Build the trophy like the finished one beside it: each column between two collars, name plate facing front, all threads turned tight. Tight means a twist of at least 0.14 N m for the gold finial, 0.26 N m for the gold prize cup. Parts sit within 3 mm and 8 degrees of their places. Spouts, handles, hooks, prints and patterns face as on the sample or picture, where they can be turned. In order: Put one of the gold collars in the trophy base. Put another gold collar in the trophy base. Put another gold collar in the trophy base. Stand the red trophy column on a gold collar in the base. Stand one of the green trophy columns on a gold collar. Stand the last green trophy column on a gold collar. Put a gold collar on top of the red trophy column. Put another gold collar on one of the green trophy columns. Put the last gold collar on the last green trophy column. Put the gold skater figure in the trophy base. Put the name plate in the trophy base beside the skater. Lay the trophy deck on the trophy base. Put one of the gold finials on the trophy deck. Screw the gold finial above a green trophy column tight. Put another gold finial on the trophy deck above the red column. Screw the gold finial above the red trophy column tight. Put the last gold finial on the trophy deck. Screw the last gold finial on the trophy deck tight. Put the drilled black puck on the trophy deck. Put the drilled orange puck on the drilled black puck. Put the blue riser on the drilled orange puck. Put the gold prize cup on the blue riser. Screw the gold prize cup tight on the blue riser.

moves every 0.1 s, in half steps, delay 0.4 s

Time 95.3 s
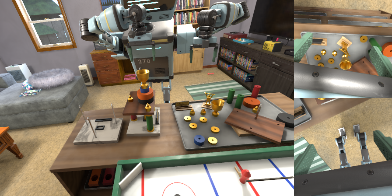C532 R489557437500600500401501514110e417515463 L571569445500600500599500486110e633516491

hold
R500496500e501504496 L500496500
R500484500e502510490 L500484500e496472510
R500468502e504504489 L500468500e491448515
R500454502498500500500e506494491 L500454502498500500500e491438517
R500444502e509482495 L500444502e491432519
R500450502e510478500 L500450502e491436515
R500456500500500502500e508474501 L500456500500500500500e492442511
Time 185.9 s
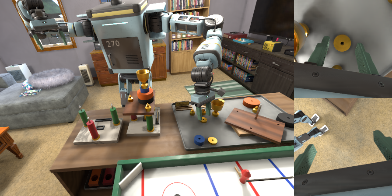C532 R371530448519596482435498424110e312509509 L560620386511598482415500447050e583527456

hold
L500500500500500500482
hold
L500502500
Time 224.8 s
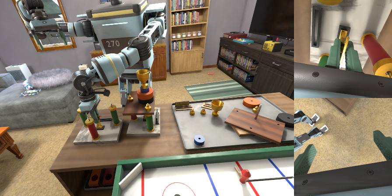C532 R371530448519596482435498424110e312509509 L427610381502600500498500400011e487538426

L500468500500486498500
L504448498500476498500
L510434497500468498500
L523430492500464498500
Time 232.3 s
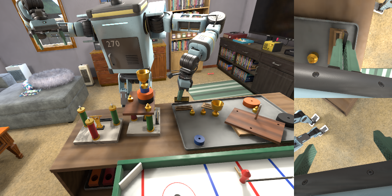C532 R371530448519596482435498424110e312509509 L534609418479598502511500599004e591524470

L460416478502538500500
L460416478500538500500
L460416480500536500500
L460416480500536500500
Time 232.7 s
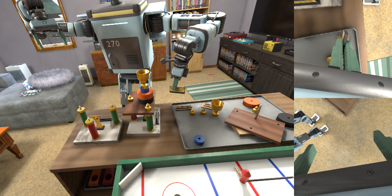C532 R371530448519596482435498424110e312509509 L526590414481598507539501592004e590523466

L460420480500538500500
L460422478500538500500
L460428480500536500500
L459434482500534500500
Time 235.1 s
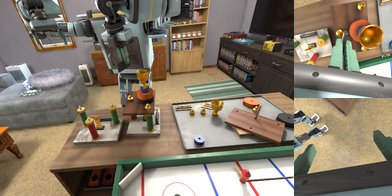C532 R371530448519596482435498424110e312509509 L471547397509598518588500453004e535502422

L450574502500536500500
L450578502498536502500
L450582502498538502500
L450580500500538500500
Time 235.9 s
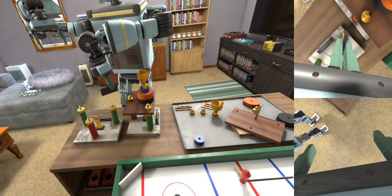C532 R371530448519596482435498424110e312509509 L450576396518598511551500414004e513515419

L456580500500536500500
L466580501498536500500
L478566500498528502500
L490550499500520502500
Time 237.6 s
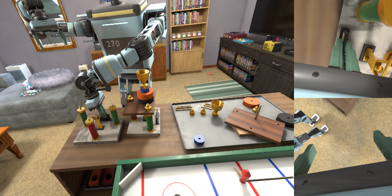C532 R371530448519596482435498424110e312509509 L432616396521598499499500400004e488538426

hold
L500502500500500500500
hold
hold
hold
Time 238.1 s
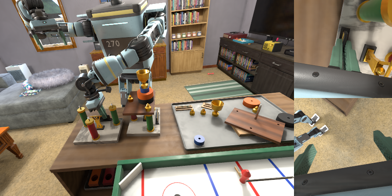C532 R371530448519596482435498424110e312509509 L432617396521598500498500400004e487539426

L500488500
L500470500
L502446498e513464485
L506424497e520450482
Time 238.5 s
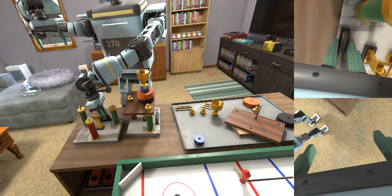C532 R371530448519596482435498424110e312509509 L432617396521598500498500400018e487539426

L519410488500504500500
L534410477500506500500
L551420466502508500500
L564432456502512500500
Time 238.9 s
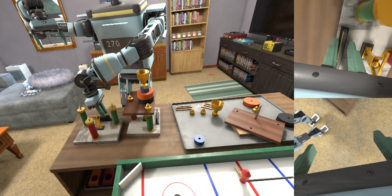C532 R371530448519596482435498424110e312509509 L432611396521598500498500400018e489535425

L573440450500512498500
L575444450500512498500e559462491
L575444450500514500512e559462495
L579446451500514500500e560466497
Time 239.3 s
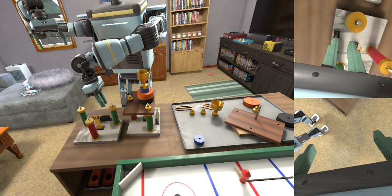C532 R371530448519596482435498424110e312509509 L439592392520598499494500400018e498525421

L583450453500514500500e560472501
L586458458500514500500e562478504
L588458458500514500500e564478508
L592464462500514498500e563482510
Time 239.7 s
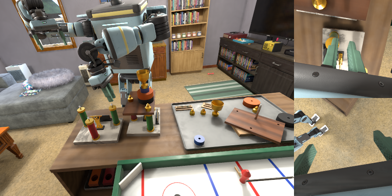C532 R370530448519596482435498424110e312509509 L455580381521598497485500401018e511517418

L595470466500514498500e565484512
L599474471500514500500
L601480475500516500500
L602486479500516500500
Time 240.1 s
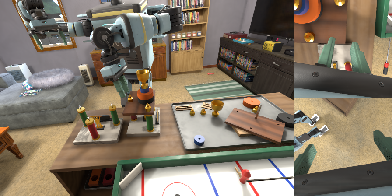C532 R371530448519596482435498424110e312509509 L473570372520598495474500403030e525511419

L604494483500514500500
L604500487500514500500e566498528
L603506491500516500500e565498532
L605512495500516500500
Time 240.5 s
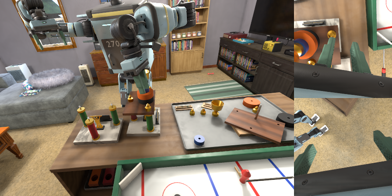C532 R371530448519596482435498424110e311509509 L494564365519598492464500407030e539509423

L604518501500514500500
L604522505500512500500
L602526507498512500500
L599530511500514500500
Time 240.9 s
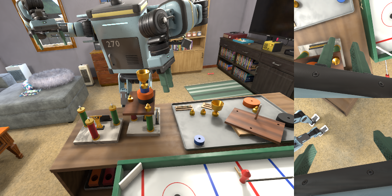C532 R371530448519596482435498424110e311509509 L517564362518598490453500412030e554509429

L597532513500514498500e548510544
L597536515500512498500e542508542
L597536515500512500500
L599538517500512500500
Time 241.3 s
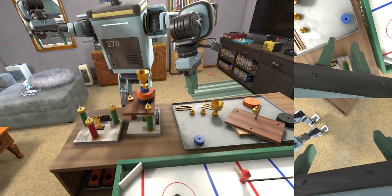C532 R371530448519596482435498424110e311509509 L539568363517598488444500417030e567512437

L599536517500512500500
L597536517500514500500
L597536515500514500500
L597536515498512500500
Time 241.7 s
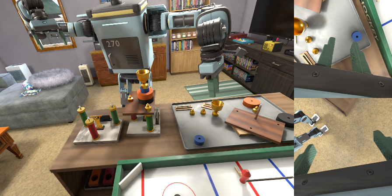C532 R370530448519596482435498424110e312509509 L560576366516598487436500423030e577515446

L597536515498512500500
L597536517500512500500
L595536517500512500500
L589534514500512500500
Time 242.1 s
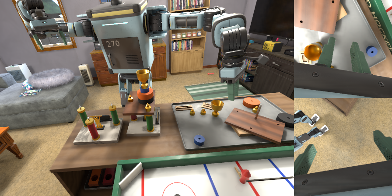C532 R371530448519596482435498424110e312509509 L581584370515598485429500430030e583518453

L575528511500510498500e495506493
L556520507500508498500
L534510505
L514504503500502500500
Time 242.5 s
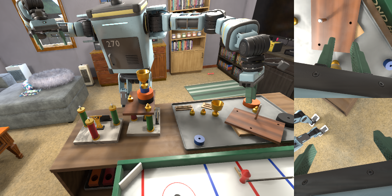C532 R371530448519596482435498424110e312509509 L602591373513598484423500436030e585521457

hold
hold
L498518498
L500538498
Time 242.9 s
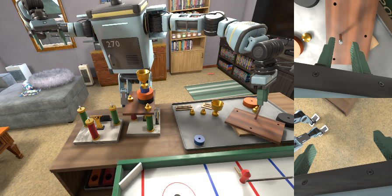C532 R371530448519596482435498424110e311509509 L615596375513598483419500441030e584523455

L500556500
L500560500498500500500
L500554500
L500542500
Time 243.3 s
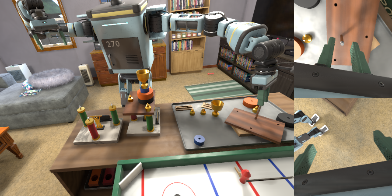C532 R371530448519596482435498424110e311509509 L615597375512598483419500441030e583523455

L500524500
L500510500
hold
hold
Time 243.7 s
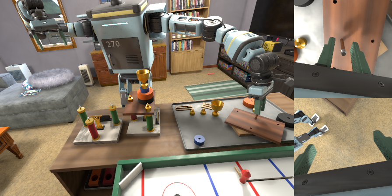C532 R371530448519596482435498424110e311509509 L616609375513598482419500441030e580529452

L500500500500500500470
hold
hold
hold
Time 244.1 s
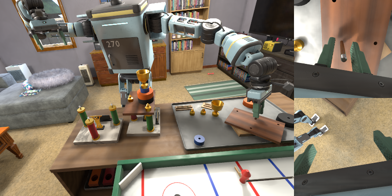C532 R371530448519596482435498424110e311509509 L615612375513598482419500441030e579531450

hold
hold
L500482502
L498458502
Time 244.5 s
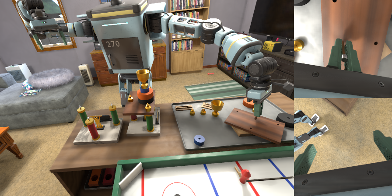C532 R371530448519596482435498424110e311509509 L615612375513598482419500441007e579531450

L486432497500498500500
L468420493500496500500
L441428489500494500500e516464518
L419444485500490502500e507470507
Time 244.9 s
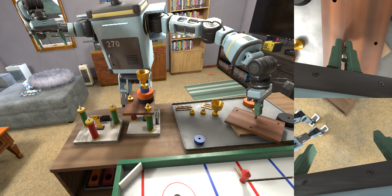C532 R371530448519596482435498424110e311509509 L615610375513598483419500441007e580530451

L407456480500490502500e498478496
L403462479500490500500
L401466479500490500500
L399466481500490502500
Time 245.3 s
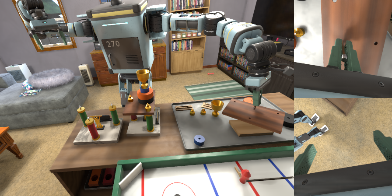C532 R371530448519596482435498424110e312509509 L606595374514598483421500438007e584523456

L401464481500488502500
L401466479500488500500
L401466479500490500500e469484461
L401466479500490500500e465482461
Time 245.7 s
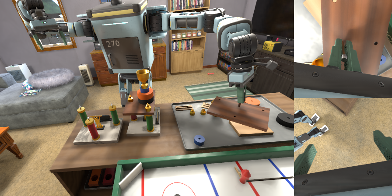C532 R371530448519596482435498424110e312509509 L586587369515598484427500432007e583519454

L401464481500490502500e463484461
L401464481500490502500e458486458
L401466481500490500500e453486460
L401466481498488500500e448486457
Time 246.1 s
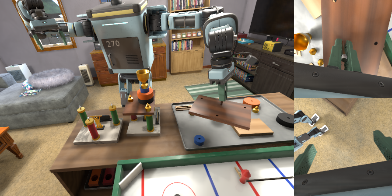C532 R371530448519596482435498424110e312509509 L564580365516598486432500426007e578517447

L401470485500488500500e445486459
L399474489500490500500e441486461
L398478493500490502500e439488462
L396474495498488502500
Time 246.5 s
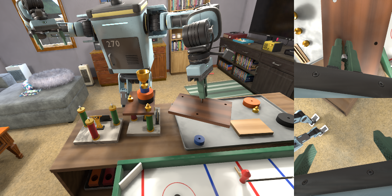C532 R371530448519596482435498424110e312509509 L543573360517598487439500421007e568513438

L396482501500488500500
L395486503500488500500
L395490507500488500500
L397492511500488500500e428492475
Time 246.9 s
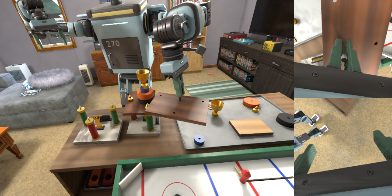C532 R371530448519596481435498424110e312509509 L521567358517598488446500416007e556510430

L396496515500490502500e428492479
L396500519498488502500e427498483
L396502523498488500500e427502487
L399510527500488500500e425506489
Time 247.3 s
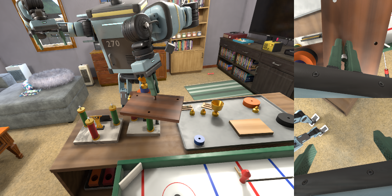C532 R371530448519596482435498424110e312509509 L498565359519598491454500411007e541509423

L401514531500488500500e426508493
L401512533500490500500e426506497
L402518537500490500500e424512501
L404522540500488502500e425514505
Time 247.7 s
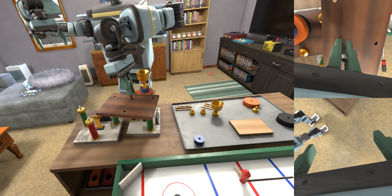C532 R371531448519596482435498424110e312509509 L476565363519598492462500408007e525509420

L406520542498488502500e427512510
L412528546500490500500e427518512
L416528545500490500500e428518514
L422522539500492500500e434516516
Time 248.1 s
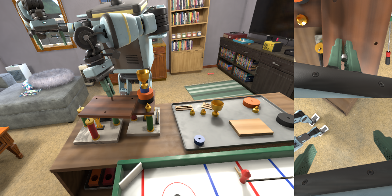C532 R371530448519596482435498424110e312509509 L455569371520598494470500405007e509511419

L441520533500494500500e446514515
L458514522498494500500
L479502510
hold
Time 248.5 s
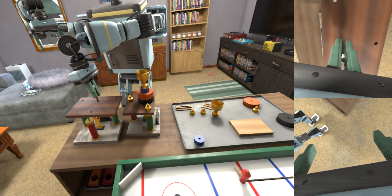C532 R370530448519596482435498424110e312509509 L436575380520598495478500402007e493514422

hold
hold
L500512500
L500522500
